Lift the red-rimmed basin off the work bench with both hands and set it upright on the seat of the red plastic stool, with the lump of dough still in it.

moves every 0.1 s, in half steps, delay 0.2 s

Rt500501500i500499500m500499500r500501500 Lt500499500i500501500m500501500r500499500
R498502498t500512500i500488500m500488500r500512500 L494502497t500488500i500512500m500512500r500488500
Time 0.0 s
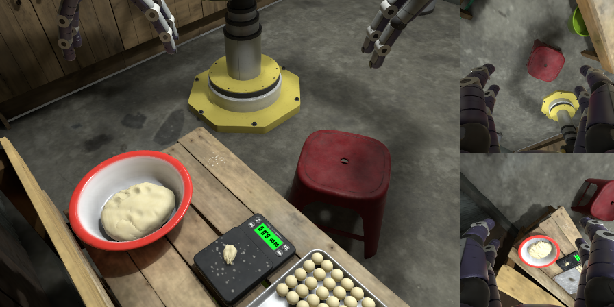C547 R431602441500600500600500501202t529383735i529616735m471616735r471384735e346537521 L599606422500600500400500499202t529617735i529383735m471383735r471617735e662540521

R492504495498502498500 L483504494500500502500
R485510488499506494500t500510499i500489499m500489499r500511499 L465508488499498506500t500490500i500511500m500511500r500489500
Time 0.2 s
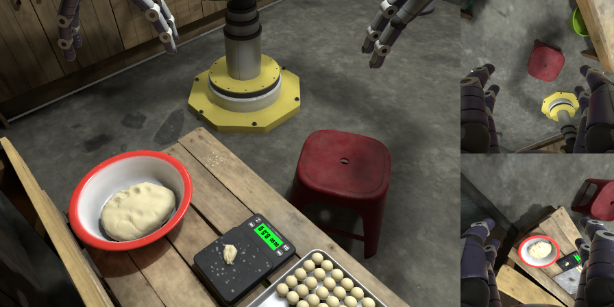C547 R431602441500600500600500502199t529388735i529612735m471612735r471388735e346537520 L599606422500600500400500499200t529613735i529388735m471388735r471613735e661540521

R480516484497508492500t500506499i500490499m500490499r500510499 L450512483499498508500t500494500i500511500m500511500r500489500
R472522477497508488500t500505500i500489500m500489500r500511500 L432518477497498512500t500495500i500511500m500511500r500489500
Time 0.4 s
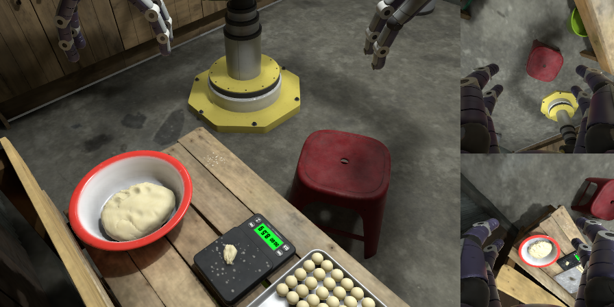C547 R430603440502600499600498499182t529396735i529603735m471603735r471397735e344538521 L595607421498600500400498498183t529604735i529396735m471396735r471604735e660540519

R467524472496510485500t500506500i500488500m500488500r500512500 L416522473497498514500t500495500i500511500m500511500r500489500e472514475
R463526470496512485500t500508500i500488500m500488500r500512500 L409524468496498516500t500493500i500511500m500511500r500489500e467514472
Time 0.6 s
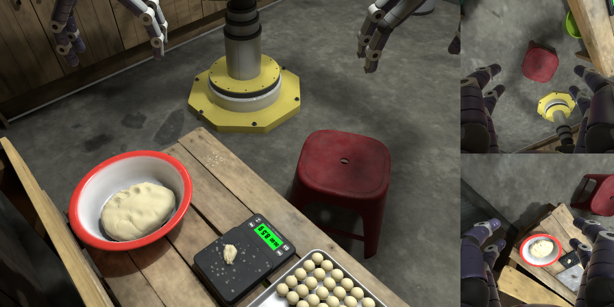C547 R427605438506600498600494496171t529400734i529596734m471596734r471404734e341541522 L588609418494600499400494497171t529600735i529404735m471404735r471596735e657542516

R463528468494514483500t500508500i500488500m500488500r500512500 L405524468496498516500t500492500i500511500m500511500r500489500e465518470
R463530468494514483500t500508500i500488500m500488500r500512500 L407524468496498518500t500492500i500511500m500511500r500489500e469520473
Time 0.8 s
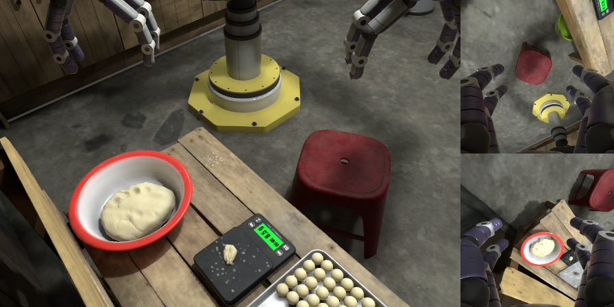C547 R423608434511599497599489492158t529405734i529589734m471589734r471411734e337545524 L578611415489599499401489496161t529596735i529410735m471410735r471590735e653543513

R463528468494514483500t500508500i500488500m500488500r500512500 L403524468494498517500t500491500i500511500m500511500r500489500
R465528468494514485500t500509500i500488500m500488500r500512500 L405526466494498517500t500491500i500511500m500511500r500489500
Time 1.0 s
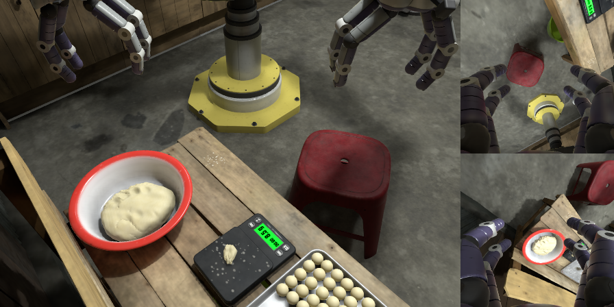C547 R420612431517598494598483487146t529410734i529581734m471581734r471419734e332548526 L568614411484599498401484495148t529591735i529417735m471417735r471583735e648545509

R465530470494514485500t500510500i500488500m500488500r500512500 L405528466494498517500t500491500i500511500m500511500r500489500
R465530470494514483500t500510500i500488500m500488500r500512500 L405526468494498519500t500491500i500512500m500512500r500488500
